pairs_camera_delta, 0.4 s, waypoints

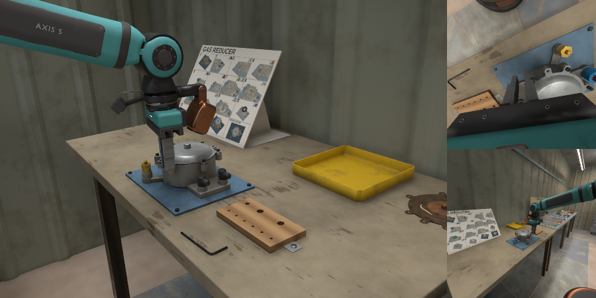R -118 30 823, 5 94 34, -41 -29 86, 13. Base. Camera 383, -5 -94 -34

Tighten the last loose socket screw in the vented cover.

position x=+12 y=-1 z=+1 rotation rx=+0.0 ry=-0.9 rz=-0.1 | base forward=+0 left=+0 turn_left=+0.0
